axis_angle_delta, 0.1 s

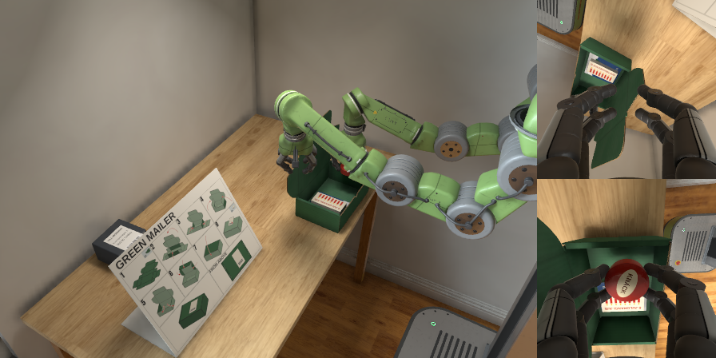R 567 -91 114, 0 0 -100, -100 2 0, 43, tips 18 -29 147, 18 30 146, -18 28 146, -18 -27 146. L 629 161 264, 10 -33 -94, 89 45 -6, 26, tips 19 21 147, 18 -21 147, -18 -21 147, -18 21 147. Base. Camera 143 1067 1042, 42 -65 -63, -84 -54 -1

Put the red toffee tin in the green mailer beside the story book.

right position: 0.4 1.2 -0.2; rotation: 0.79 -0.61 0.05 0.4; gripper: 2.9; thumb: -0.1 1.0 -0.2; index: 0.1 -1.4 -0.3; middle: 0.1 -1.3 -0.3; ring: 0.1 1.2 -0.3
left position: 1.8 2.0 -2.8; rotation: -0.33 -0.19 -0.93 16.2; gripper: 2.6; thumb: 0.0 -0.1 0.0; index: 0.0 0.0 0.0; middle: 0.0 0.0 0.0; ring: 0.0 0.0 0.0
base: 0.0 0.0 0.0
